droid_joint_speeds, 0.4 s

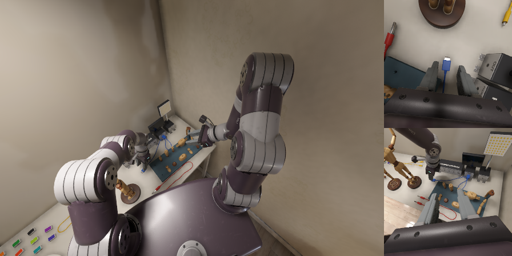R joints 26 14 27 138 97 51 2, 349 -141 317, 44 64 -63, 82 -57 0, 41. L joints -13 46 69 33 163 -49 155, 413 157 60, -22 28 -94, 78 62 0, 41. Torso joints 812. Base. Camera 10 -25 917, 54 -20 -82, -34 -94 0

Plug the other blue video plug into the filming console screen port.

[0.00, 0.00, 0.00, 0.00, 0.00, 0.00, 0.00, 0.57, 0.00, 0.15, -0.06, -0.07, 0.01, 0.01, 0.03, 0.63, 0.000, 0.000, 0.000, 0.000]
